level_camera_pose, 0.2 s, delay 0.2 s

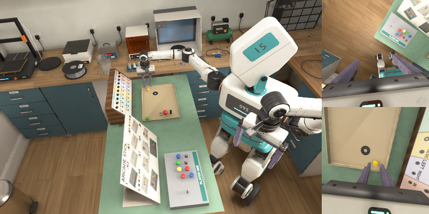R -175 1076 1286, 0 100 0, -100 0 -9, 35. L 295 727 443, 0 100 0, -70 0 72, 128. Base. Camera 1951, -5 72 70, 100 7 0
R456769571500600500400500491035 L574682361500600500430500572128 B500500500

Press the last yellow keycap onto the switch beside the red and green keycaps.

R456774571500600500400500491035
